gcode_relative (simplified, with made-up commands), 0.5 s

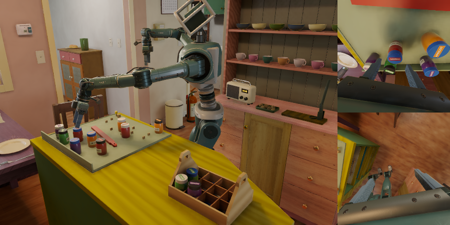R 400 -310 301, 0 0 -100, 0 -100 0, 110. L 655 397 109, 32 20 -93, -53 85 0, 66. Base. Camera 54 1612 624, 9 -93 -34, -100 -10 -1

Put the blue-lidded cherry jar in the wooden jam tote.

T2 G91 G1 X-0.1 Y-0.2 Z-8.5
